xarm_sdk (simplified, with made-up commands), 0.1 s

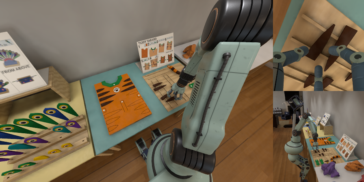R 239 -273 58, 0 0 -100, 100 3 0, 46, tips 0 -31 147, 27 16 147, -27 15 147. Base. Head -28 55. Camera 39 176 692, 50 -27 -82, -47 -88 0
arm.set_servo_cartesian([239.5, -273.5, 57.7, 179.8, -0.2, 91.5])
arm.set_gripper_position(275)
arm.move_thumb(0.0, -30.9, 147.2)
arm.move_index(27.1, 15.7, 147.1)
arm.move_middle(-26.5, 15.5, 147.0)
base.move(0.0, 0.0, 0.0)
head.move(-28.2, 55.4)

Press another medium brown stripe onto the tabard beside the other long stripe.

arm.set_servo_cartesian([239.9, -273.1, 57.7, 179.9, 0.0, 91.5])
arm.move_thumb(0.0, -31.0, 147.1)
arm.move_index(27.1, 15.8, 147.2)
arm.move_middle(-26.8, 15.6, 147.4)
base.move(-0.1, -0.2, 0.0)
